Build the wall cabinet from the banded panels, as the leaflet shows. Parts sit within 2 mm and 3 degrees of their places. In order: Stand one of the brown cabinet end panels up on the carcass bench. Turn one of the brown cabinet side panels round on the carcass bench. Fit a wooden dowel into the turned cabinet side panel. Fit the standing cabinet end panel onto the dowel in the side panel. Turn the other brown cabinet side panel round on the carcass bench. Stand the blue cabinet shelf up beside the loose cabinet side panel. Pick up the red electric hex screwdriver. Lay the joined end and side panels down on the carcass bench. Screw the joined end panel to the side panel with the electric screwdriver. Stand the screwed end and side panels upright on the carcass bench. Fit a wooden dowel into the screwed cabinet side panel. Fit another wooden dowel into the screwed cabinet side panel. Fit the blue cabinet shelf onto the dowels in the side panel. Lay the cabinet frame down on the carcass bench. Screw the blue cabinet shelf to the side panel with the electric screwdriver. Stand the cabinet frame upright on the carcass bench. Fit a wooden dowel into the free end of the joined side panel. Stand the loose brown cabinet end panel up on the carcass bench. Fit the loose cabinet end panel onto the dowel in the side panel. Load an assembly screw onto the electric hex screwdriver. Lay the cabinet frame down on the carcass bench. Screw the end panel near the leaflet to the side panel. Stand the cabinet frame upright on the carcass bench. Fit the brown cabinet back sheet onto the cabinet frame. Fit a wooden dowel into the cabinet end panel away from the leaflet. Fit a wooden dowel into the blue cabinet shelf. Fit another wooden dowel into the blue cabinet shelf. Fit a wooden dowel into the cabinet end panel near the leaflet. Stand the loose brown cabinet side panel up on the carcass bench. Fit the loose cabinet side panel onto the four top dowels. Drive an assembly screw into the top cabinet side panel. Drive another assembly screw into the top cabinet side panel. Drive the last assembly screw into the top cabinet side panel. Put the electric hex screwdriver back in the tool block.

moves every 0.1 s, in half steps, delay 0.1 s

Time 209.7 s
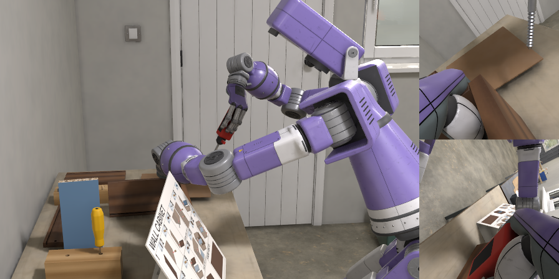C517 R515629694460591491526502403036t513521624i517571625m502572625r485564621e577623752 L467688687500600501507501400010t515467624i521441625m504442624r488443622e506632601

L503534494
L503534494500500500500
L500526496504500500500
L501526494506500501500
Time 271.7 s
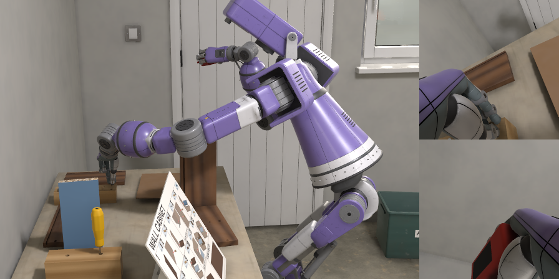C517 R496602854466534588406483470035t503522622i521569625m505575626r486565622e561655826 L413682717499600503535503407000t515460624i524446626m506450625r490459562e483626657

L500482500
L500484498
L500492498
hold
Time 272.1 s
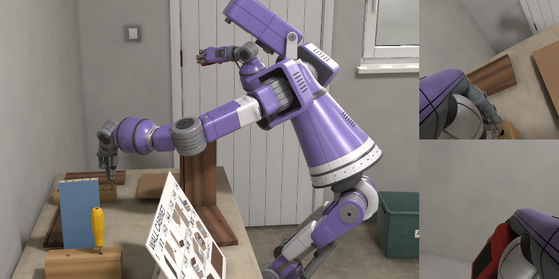C517 R496602854466534588406483470035t503522622i521569625m505575626r486565622e561655826 L413679717499600503535503407000t515460624i524446626m506450625r490459562e483625656

hold
L502478498
L509458493
L529454473502498500500
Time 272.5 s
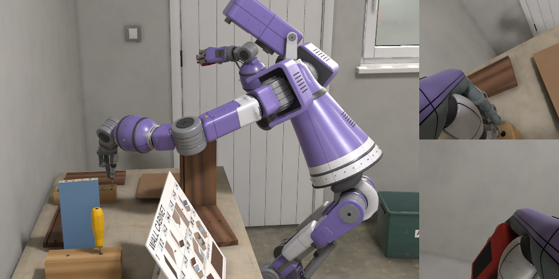C517 R496602854466534588406483470035t503522622i521569625m505575626r486565622e561655826 L413676717499600503535503406000t515460624i524446626m506450625r490459562e483624656

L552464451502496500500e537472424
L567472439500496498500e552464411
L574480436500496496500
L576482432502496496500
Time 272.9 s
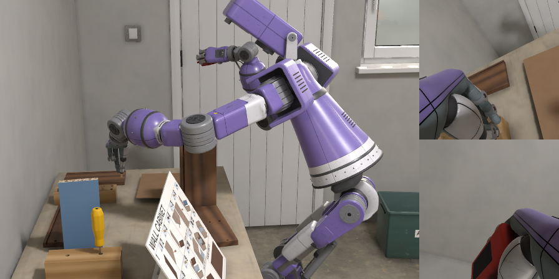C517 R496602854466534588406483470035t503522622i521569625m505575626r486565622e561655826 L425668706499600503538504408000t515460624i524446626m506450625r490459562e491618641

L576482432502496496500
L578482430500496496500
L576484432500496496500
L574482434502494496500
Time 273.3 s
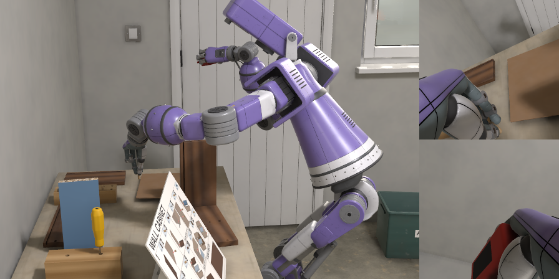C517 R496602854466534588406483470035t503522622i521569625m505575626r486565622e561655827 L442664691500600504541504409000t515460624i524446626m506450625r490459562e506608625

L576484432
L576484432500496498500
L578486434500496496500e585438477
L581494441502496496500e584452485
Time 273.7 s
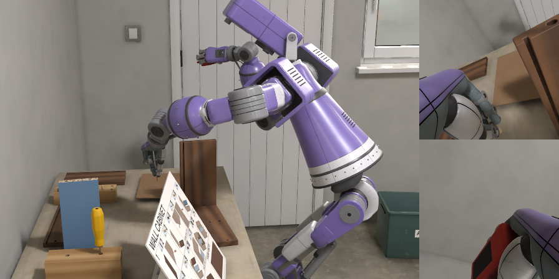C517 R496602854466534588406483470035t503522622i521569625m505575626r486565622e561655827 L459660676501600505545504411000t515460624i524446626m506450624r490459562e524591616

L585504445500496498500e588458490
L589516456498496500500
L592526466500496502500
L591536476500496502500
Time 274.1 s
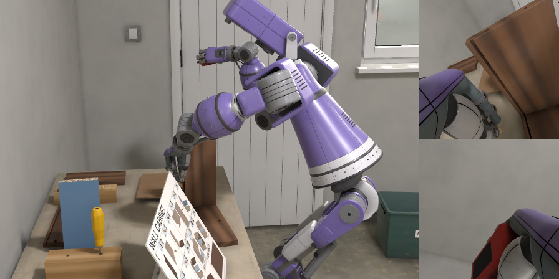C517 R496602854466534588406483470035t503522622i521569625m505575626r486565622e561655826 L478662665501600505548504412000t515460624i524446626m506450624r490459562e544581614

L591542480498498502500
L590544484498498502500
L588548486498498502500
L568556489498498502500
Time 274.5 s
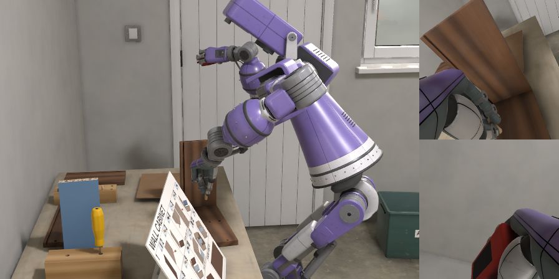C517 R496602854466534588406483470035t503522622i521569625m505575626r486565622e561655826 L498671661499600504550504413000t515460624i524446626m506450624r490459562e560579615

L545562493
L521552496
L506540497
L500520498
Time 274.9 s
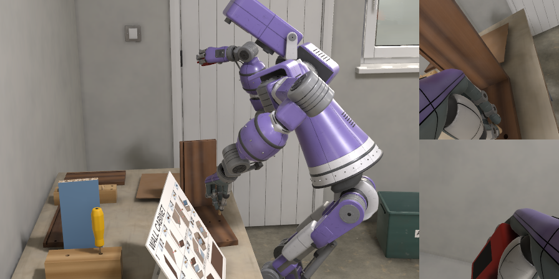C517 R496602854466534588406483470035t503522622i521569625m505575626r486565622e561655826 L507683660498600504550504414000t515460624i524446626m506450624r490459562e565584614

L500506500
hold
hold
L496506498494498495500
L494512499491498491500
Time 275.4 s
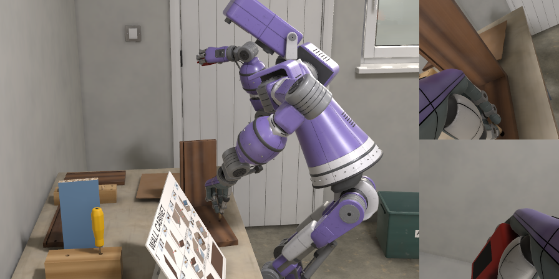C517 R496602854466534588406483470035t503522622i521569625m505575626r486565622e561655826 L507685660498600503550504414000t515460624i524446626m506450624r490459562e564585614

L496514502
L500512500
L502508498
hold
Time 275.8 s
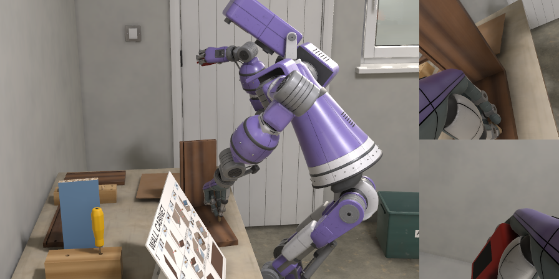C517 R496602854466534588406483470035t503522622i521569625m505575626r486565622e561655826 L506688660502600499551498414000t515460624i524446626m506450624r490459562e556583613

L500500500
hold
L500500500
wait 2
L500502500
L500504500500502500500
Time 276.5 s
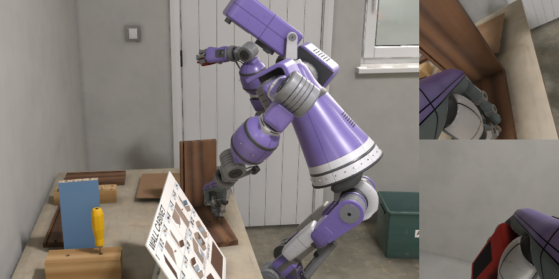C517 R496602854466534588406483470035t503522622i521569625m505575626r486565622e561655826 L506688660502600499551498414000t515460624i524446626m506450624r490459562e556584613

L500506500
L500506500
hold
hold
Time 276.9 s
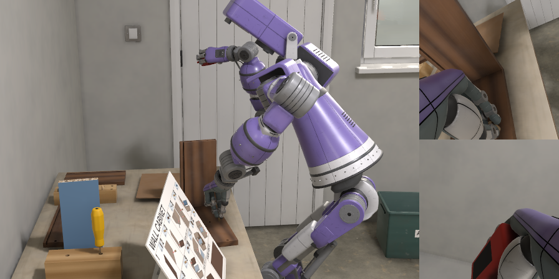C517 R496602854466534588406483470035t503522622i521569625m505575626r486565622e561655826 L506689660502600499550498414000t515460624i524447625m506451624r490459562e555584613

L500502500500500498500r500500499
Lt500499500i499500500m500497501r500501500
Lt500504500i500495500m500492501r500501503
Lt500507500i500493500m500488501r500501505
Lt500507500i500493499m500489501
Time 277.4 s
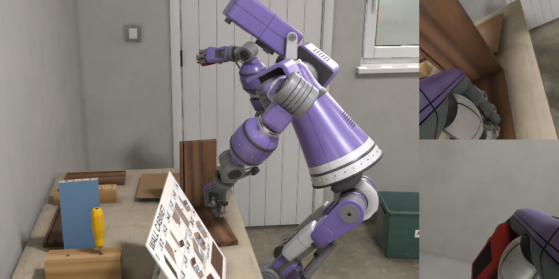C517 R496602854466534588406483470035t503522622i521569625m505575626r486565622e561655826 L506689660503600499550498414000t515461624i524445626m506449624r490459562e555584613

Li500496500
hold
hold
hold
Lm500501500
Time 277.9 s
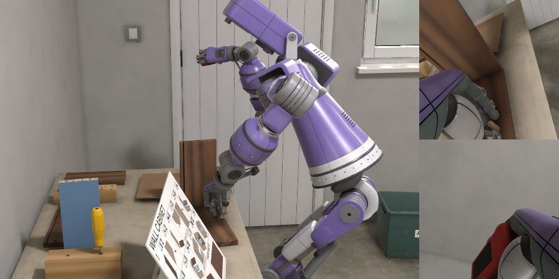C517 R496602854466534588406483470035t503522622i521569625m505575626r486565622e561655826 L506689660503600499550498414015t515468624i524439625m506438625r490460566e555584613

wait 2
L500486500500500502500
L500474502
L495476511
L490488521
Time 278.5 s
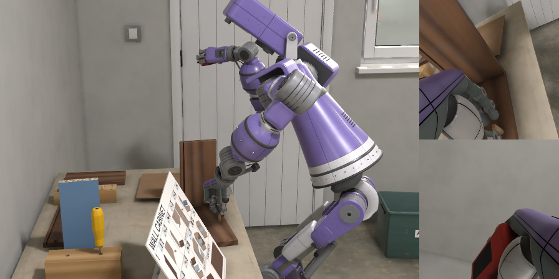C517 R496602854466534588406483470035t503522622i521569625m505575626r486565622e561655826 L506686660502600499550498414014t515468624i524439625m506439625r490460566e557582613

L490502517
L495512508
L498516502500500502500
L500520500t500499500
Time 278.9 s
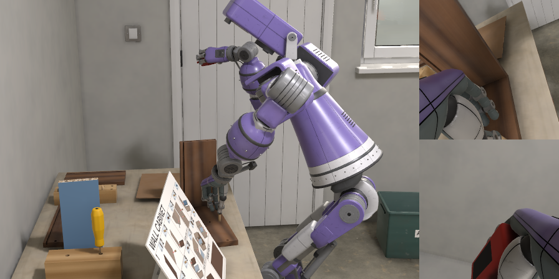C517 R496602854466534588406483470035t503522622i521569625m505575626r486565622e561655826 L504686663502600499550498414015t515469624i524439625m506439625r490460566e552581614

L500524500
L500524500
L500520500t501499501
hold
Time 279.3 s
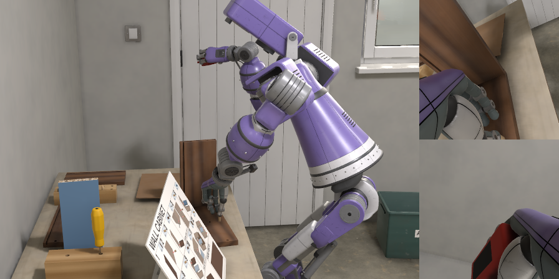C517 R497602855466534588406483470035t503522622i521569625m505575626r486565622e561655826 L505688663502600498550498414014t514467623i524439625m506439625r490460566e550582613

hold
hold
L500500502t501502501m500499500
L500478502e516486504
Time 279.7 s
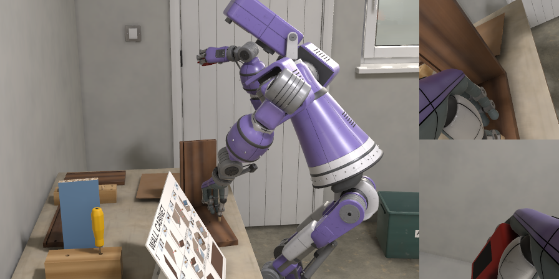C517 R497602855466534588406483470035t503522622i521569625m505575626r486565622e561655826 L505688663502600498550497414013t514467624i524439625m506439625r490460566e550582613

L496452502t501502501
L490438499
L458444501502498500500t500500499
L423458503502496498500
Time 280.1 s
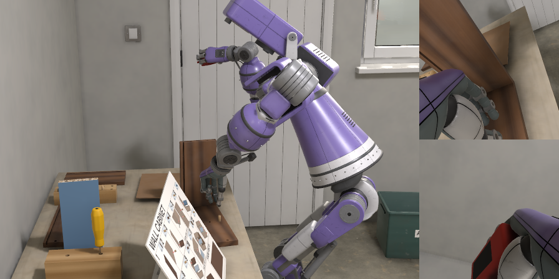C517 R497602855466534588406483470035t503522622i521569625m505575626r486565622e561655826 L502678663502600499551498414015t515469625i524439625m506438625r490460566e555576615

L403468505504496498500
L401474505506496499500
L398474513506496499500
L401478521504496498500
